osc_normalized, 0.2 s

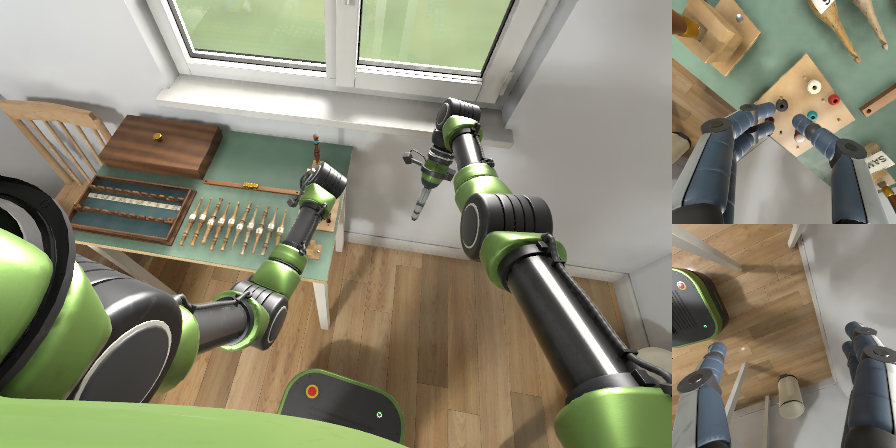R 680 -56 166, 9 1 -100, 99 -14 9, 126, tips 0 -75 146, 12 74 147, -12 74 147. L 597 237 63, 0 0 -100, 65 76 0, 18, tips 0 18 146, 12 -18 147, -12 -17 146. Camera 100 20 913, 48 15 -86, 29 -96 0

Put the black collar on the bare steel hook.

[0.000, 0.000, 0.000, 0.000, 0.000, 0.000, -1.00, 0.000, 0.000, 0.000, 0.000, 0.000, 0.000, 0.000, 0.000, 0.000, 0.001, 0.001, -0.049, 0.000, 0.001, 0.014, 0.71, 0.000, 0.000, 0.000, 0.000, 0.000, 0.000, 0.000, 0.000, 0.000]
